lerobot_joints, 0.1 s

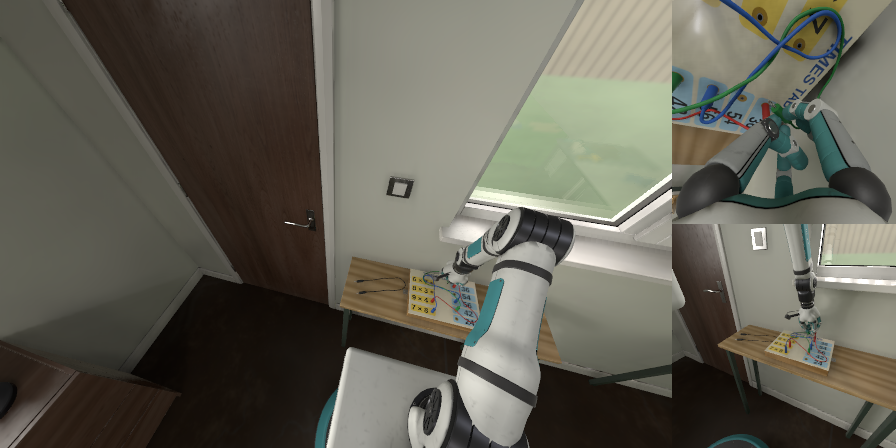R joints 16 60 94 -13 11 19, 640 -173 88, 24 -11 -96, 89 -37 26, 34, tips 0 28 100, 9 -2 143, 14 19 146, -14 19 146, -12 -2 144. Torso joints 871. Base. Camera 20 206 1016, 65 17 -74, 25 -97 0
{"j1.pos": 15.7, "j2.pos": 60.5, "j3.pos": 93.6, "j4.pos": -12.6, "j5.pos": 11.0, "j6.pos": 19.0, "grip.pos": 22, "thumb_x.pos": 0.0, "thumb_y.pos": 27.6, "thumb_z.pos": 99.7, "index_x.pos": 9.0, "index_y.pos": -1.8, "index_z.pos": 143.4, "middle_x.pos": 14.1, "middle_y.pos": 19.3, "middle_z.pos": 146.3, "ring_x.pos": -14.0, "ring_y.pos": 19.4, "ring_z.pos": 146.4, "little_x.pos": -11.6, "little_y.pos": -2.1, "little_z.pos": 143.9, "t1.pos": 871.3, "forward.pos": 0.0, "left.pos": 0.0, "turn_left.pos": 0.0}

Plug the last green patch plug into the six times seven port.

{"j1.pos": 16.2, "j2.pos": 58.7, "j3.pos": 94.7, "j4.pos": -5.6, "j5.pos": 11.5, "j6.pos": 2.1, "grip.pos": 22, "thumb_x.pos": 0.0, "thumb_y.pos": 27.5, "thumb_z.pos": 99.0, "index_x.pos": 0.3, "index_y.pos": -1.3, "index_z.pos": 138.5, "middle_x.pos": 14.1, "middle_y.pos": 19.4, "middle_z.pos": 146.2, "ring_x.pos": -14.0, "ring_y.pos": 19.6, "ring_z.pos": 146.3, "little_x.pos": -1.5, "little_y.pos": -1.0, "little_z.pos": 138.0, "t1.pos": 871.3, "forward.pos": 0.0, "left.pos": 0.0, "turn_left.pos": 0.0}
